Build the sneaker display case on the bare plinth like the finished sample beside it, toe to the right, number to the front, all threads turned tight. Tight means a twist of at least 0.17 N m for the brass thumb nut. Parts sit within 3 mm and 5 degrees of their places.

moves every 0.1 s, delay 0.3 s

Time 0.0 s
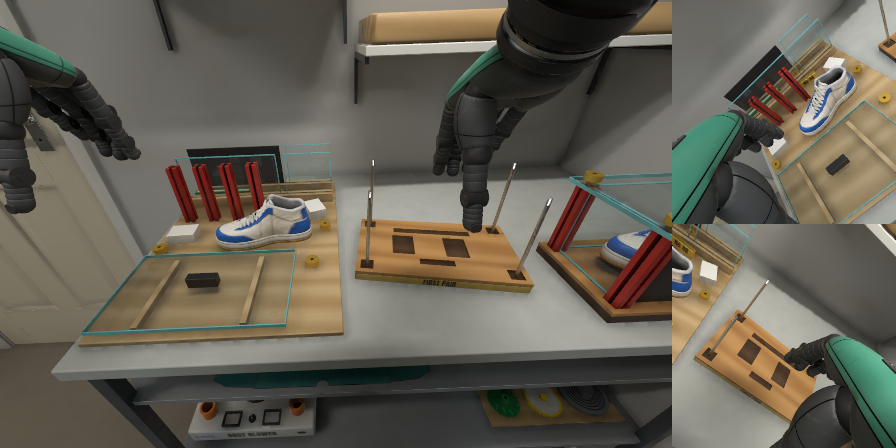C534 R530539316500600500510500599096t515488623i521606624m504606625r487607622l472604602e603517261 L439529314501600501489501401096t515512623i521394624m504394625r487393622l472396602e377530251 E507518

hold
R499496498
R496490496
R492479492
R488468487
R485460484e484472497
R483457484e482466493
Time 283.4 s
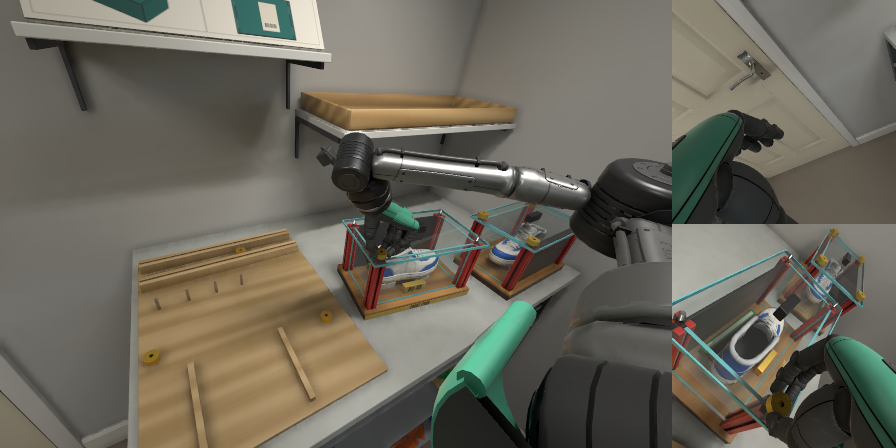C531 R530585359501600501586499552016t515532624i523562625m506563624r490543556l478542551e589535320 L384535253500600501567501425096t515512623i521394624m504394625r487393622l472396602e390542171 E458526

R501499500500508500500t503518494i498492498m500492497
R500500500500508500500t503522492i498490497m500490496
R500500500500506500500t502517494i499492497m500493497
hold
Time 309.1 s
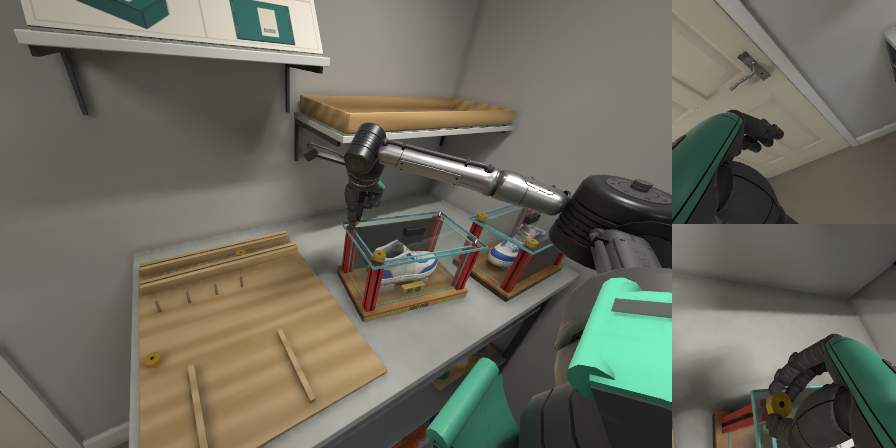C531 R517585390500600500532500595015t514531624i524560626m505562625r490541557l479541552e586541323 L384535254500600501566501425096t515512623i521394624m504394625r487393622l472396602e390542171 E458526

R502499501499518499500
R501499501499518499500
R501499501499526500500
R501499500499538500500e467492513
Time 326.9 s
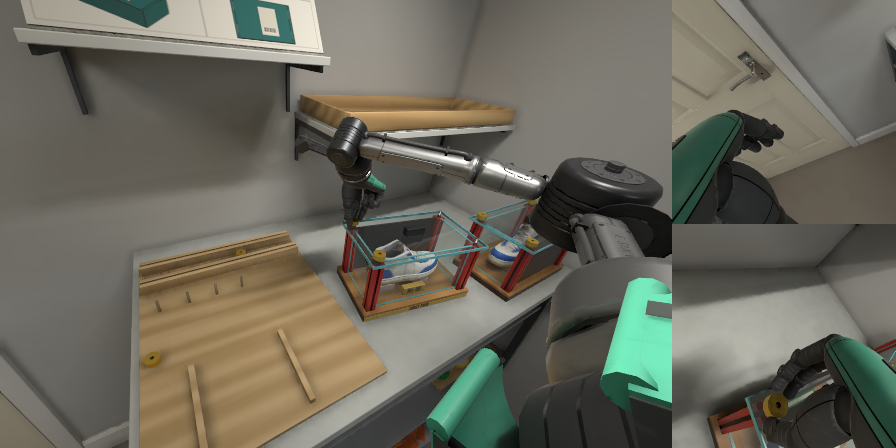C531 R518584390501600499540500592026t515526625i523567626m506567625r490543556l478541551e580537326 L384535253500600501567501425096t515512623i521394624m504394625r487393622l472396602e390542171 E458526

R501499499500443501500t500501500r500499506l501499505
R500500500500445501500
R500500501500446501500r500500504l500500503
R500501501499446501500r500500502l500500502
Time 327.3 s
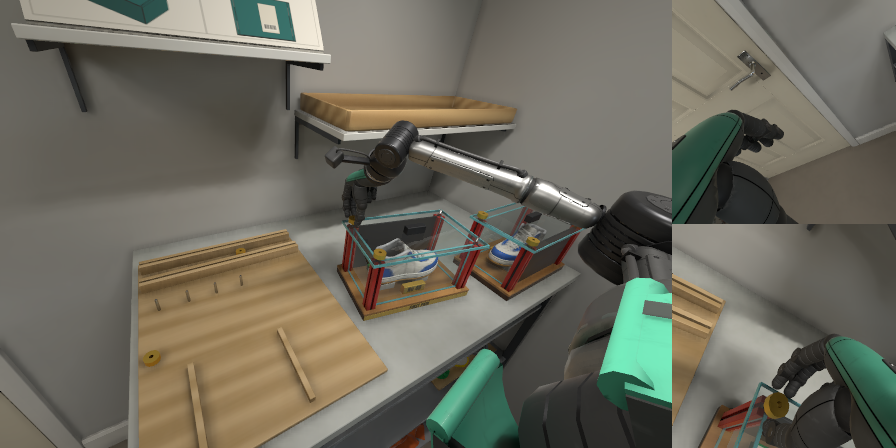C531 R518584390502600499462501592029t515525625i523568626m506568625r490541559l478540554e594544317 L384535253500600501567501425096t515512623i521394624m504394625r487393622l472396602e390543171 E458526

R500500500499445501500r500500502e481490518
R500501500499444501500l501500501
R500501500499442501500l501500501e461483528
R500502499500455501500r500499501
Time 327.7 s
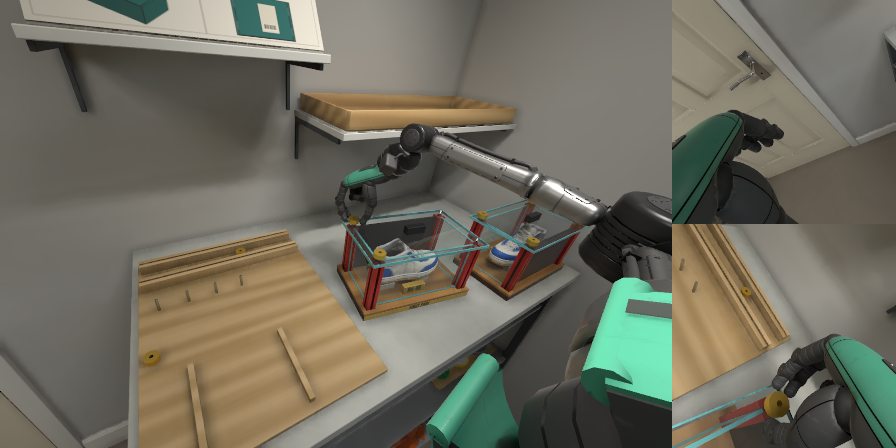C531 R518585390502600499409502542028t515525625i523568626m506568625r490541564l478540558e594544317 L384535253500600501566501425096t515512623i521394624m504394625r487393622l472396602e390543171 E458526

R499498500501477501500
Rl500499501
R501499499500499499500
hold
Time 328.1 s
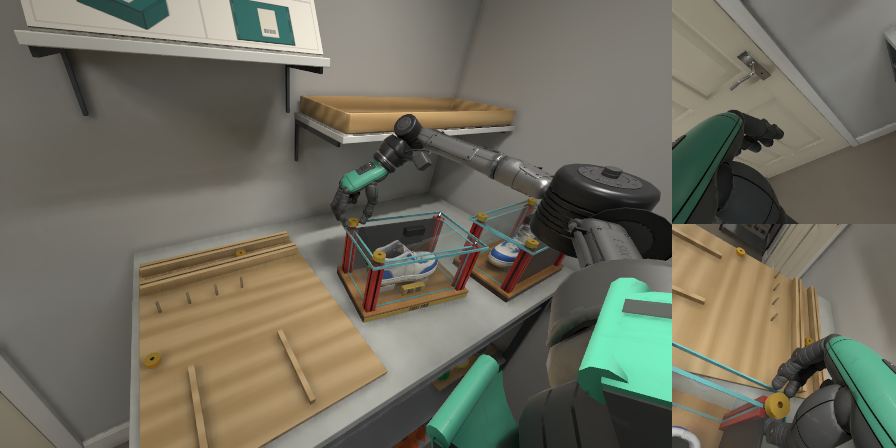C531 R518586390500600499403500476028t515525625i523568626m506568625r490540565l479540559e581539326 L384536254500600501566501425096t515512623i521394624m504394625r487393622l472396602e390543171 E458526

R500500500500500500500
Rt500504500i500496500m500497500
R499500500t500506500i500494500m500495500
R499500500500501500500
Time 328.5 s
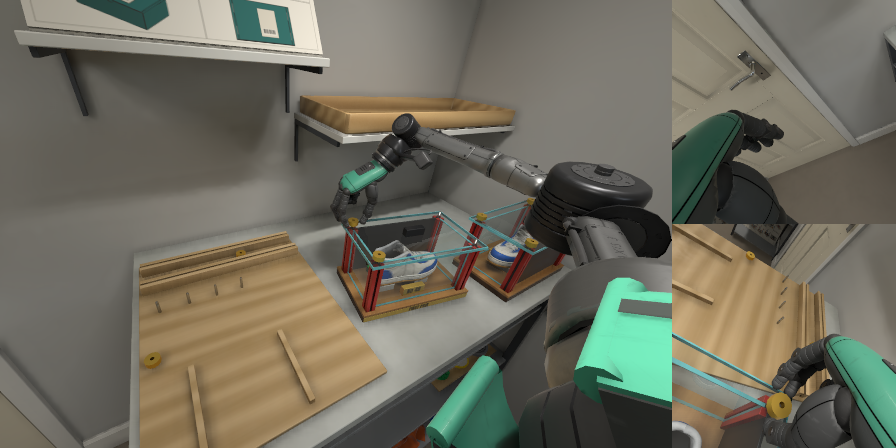C531 R518586390501600499404501474028t515525625i523568626m506568625r490540566l478539560e579539327 L384536254500600501567501425096t515512623i521394624m504394625r487393622l472396602e390543171 E458526

Rt500500499i500494500m500495500
R500500500500503500500t500500499i500494500m500495500
R500500500500506500500t500503500i500499500m500499500
R500500500500514500500t501512497i499497498m500498498r500500499l500501499
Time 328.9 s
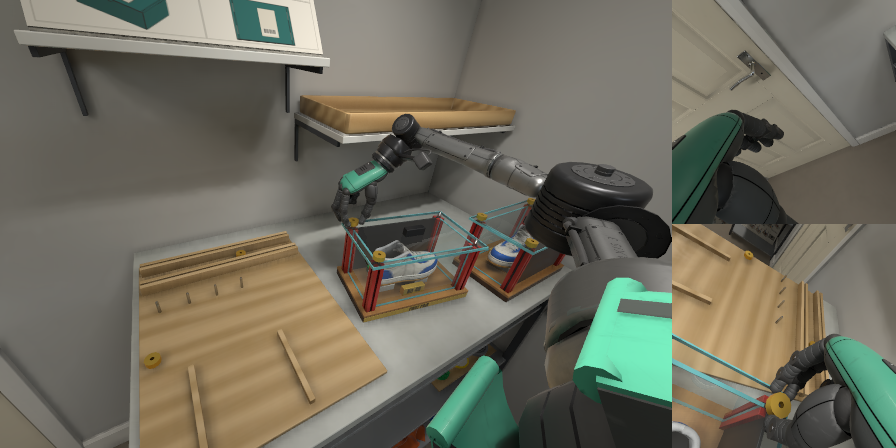C531 R517586390501600499403501475020t515528625i523563626m506564625r490540566l478539560e579539327 L384536254500600501567501425096t515512623i521394624m504394625r487393622l472396602e390543171 E458526

R501500501500529500500t502521494i499494497m500495497r500500497l501500497
R500500500500543500500t503525492i499490496m499491496
R500499500500551500500t502516496i499493498m499494498r500500497l501501497
R499499500500553500500t502515496m499493497r500500497l501501497
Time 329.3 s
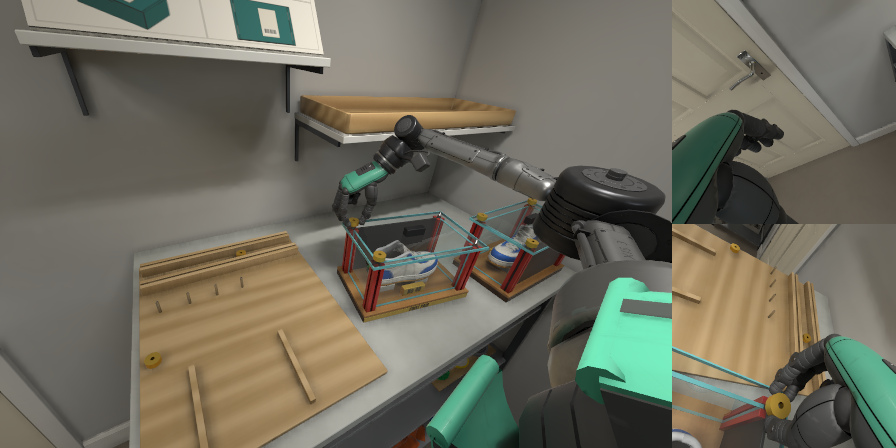C531 R517586390501600499401501488018t515529624i523561625m506563625r490540565l478539559e582540326 L384536254500600501567501425096t515512623i521394624m504394625r487393622l472396602e390543171 E458526

R499499501501553501500t502517494i498491497m500491496
R499500501501553501500t503520494i498490497m500490496r500500497l500500498
R500499501500553500500t503521493r500500497l500500498
R500499501500553500500l500500498
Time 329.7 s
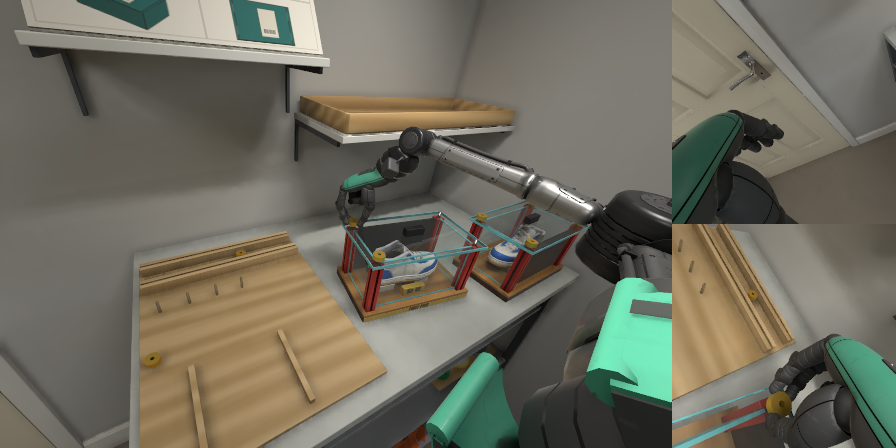C531 R517586390501600499416502554017t515531624i524561625m506563625r490540561l479540555e593544318 L384536254500600501567501425096t515512623i521394624m504394625r487393622l472396602e390543171 E458526

R500499501500553500500r500501498l500501498
R500500501501553500500
R500499501500553499500e470486523 Le499500500
R501499501500553499500r499501499l500501499
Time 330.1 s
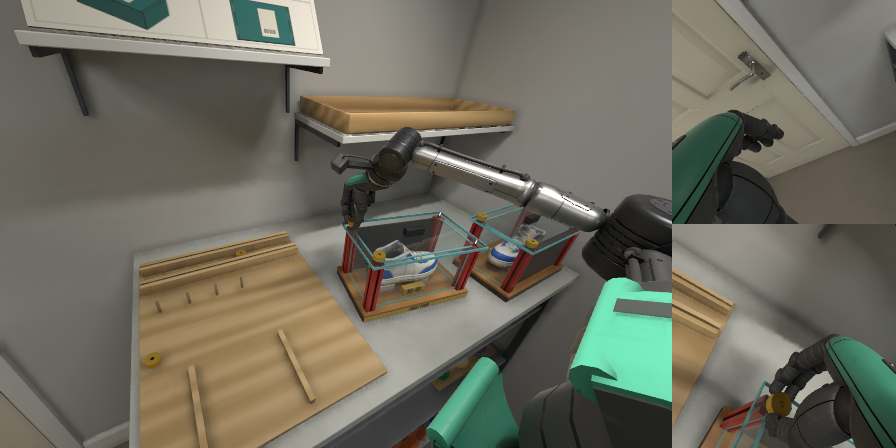C531 R517586390500600499472501596016t514531624i524561625m506563625r490540559l479540553e594544316 L384536254500600501567501425096t515512623i521394624m504394625r487393622l472396602e390543171 E458526

R501499501499554499500
R501500500499554499500e456484523
R501499500499553499500t504521493r500501499 Le499503503
R501499499500549499500e458488516
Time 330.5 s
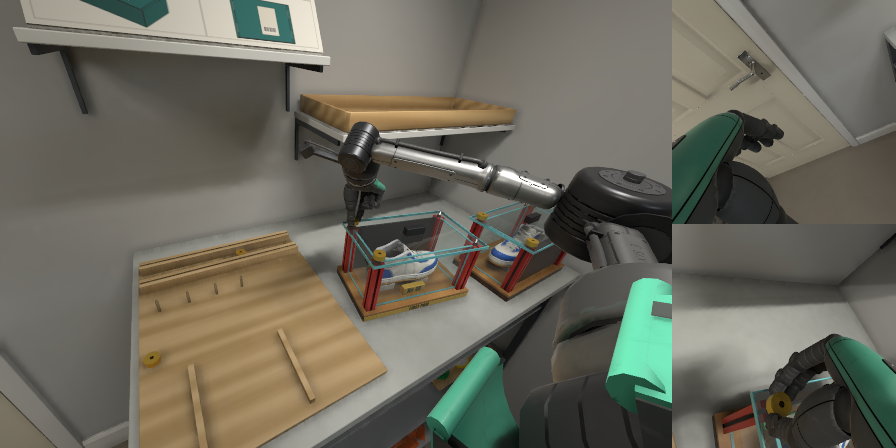C531 R517586390499600500542500591016t514531624i524561625m506563625r490541557l478541552e584539324 L384535254500600501567501425096t515512623i521394624m504394625r487393622l472396602e390542171 E458526

R501500499500531499500t503518494i498491497m500491496r500502499
Rt503520493i498490496m500490496
R501499499499502500500t503514496i499493497m500493497
R501499499
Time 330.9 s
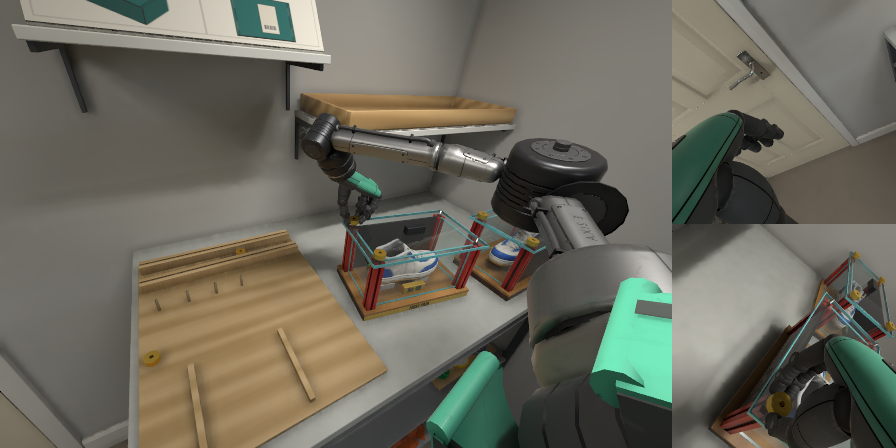C531 R518585390500600501590500543016t515531624i524561625m506563625r490542556l478542551e568534331 L384535253500600501567501425096t515512623i521394624m504394625r487393622l472396602e390543171 E458526

Rt502516495i498492498m499492497
Rt502518494i498491497m499491496
R501499499500499500500t501509498i499496499m500496499
R501499499500497500500t500499500i501500500m501500500
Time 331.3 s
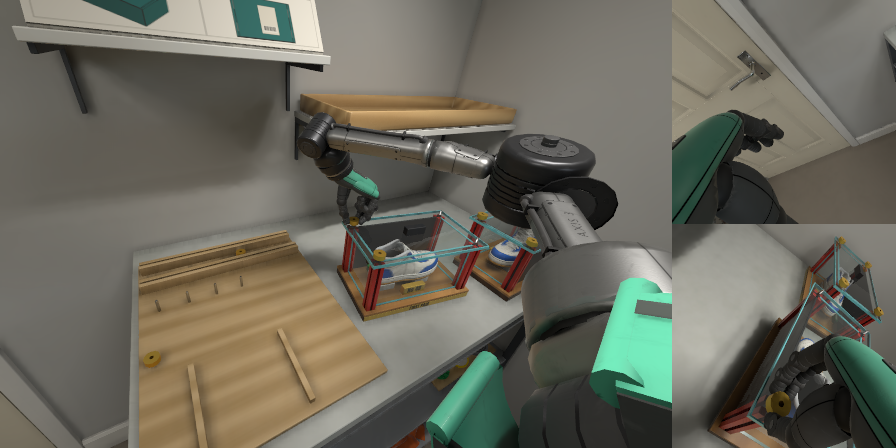C531 R518586390500600500592500539016t516531624i524561625m507563625r490543556l478542551e564533332 L384535253500600501567501425096t515512623i521394624m504394625r487393622l472396602e390543171 E458526

R501498500500492500500i500501500m500501500
R500497500500485500500t500498500i500502500m500502500
R500497500500472500500t500499500i500502500m500503500
R500498500500456500500t500497500i500503500m500504500
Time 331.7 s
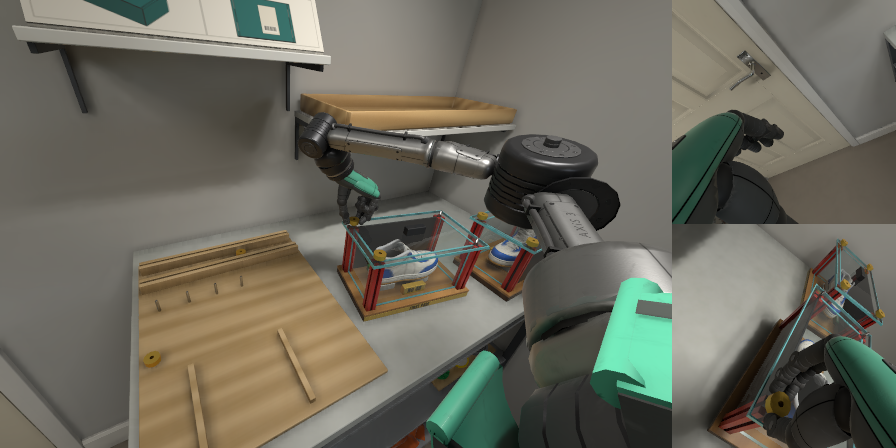C531 R518585390501600500591500541019t516529625i524562626m507563625r490543556l478542551e565534332 L384535253500600501567501425096t515512623i521394624m504394625r487393622l472396602e390543171 E458526

R501498500500446501500t500497500i500503500
R501499499500442501500i500503500r500499501l500500501
R501499500500441500500t499499500r500498503l501498503
R500500500500441500500i500502500r500497504l501498505
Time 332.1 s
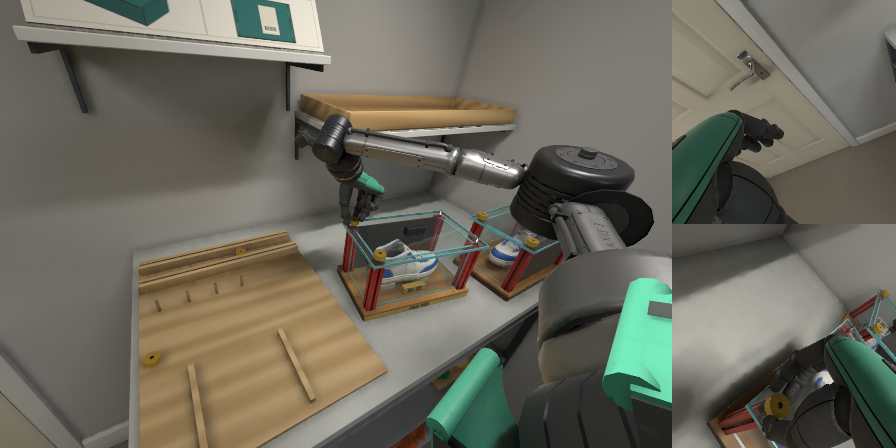C531 R518585390501600499564500577024t516527625i524565626m507567625r490543556l478542551e574535329 L384535253500600501567501425096t515512623i521394624m504394625r487393622l472396602e390543171 E458526

R499500500500442501500r500499506l500499503
R499500499500443501500r500499504l500499502
R500500500500444501500l500500502
R501499500500446501500r500500502
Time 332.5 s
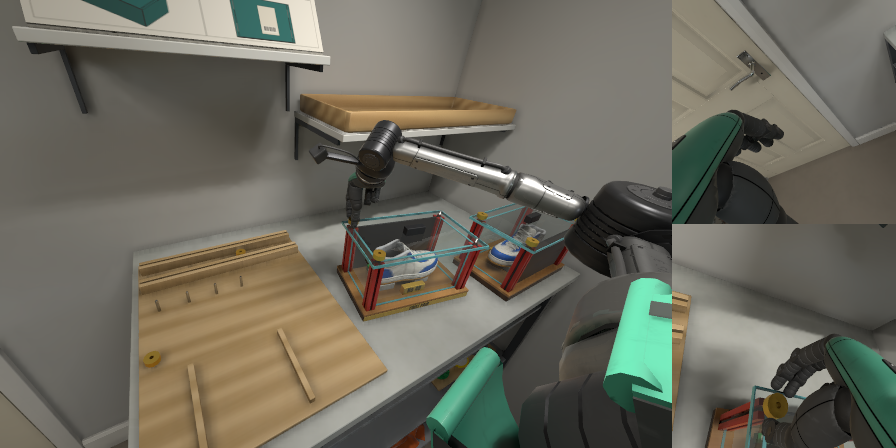C531 R518585390501600499489501599028t515525625i524568626m507568625r490541560l479540555e590542320 L384535253500600501566501425096t515512623i521394624m504394625r487393622l472396602e390543171 E458526

R501500500500446502500r500500502
R500501500499445501500r500500502l500500502
R500501500499444501500r500500502e475487521 Le499500500
R500501500499443501500r500500502
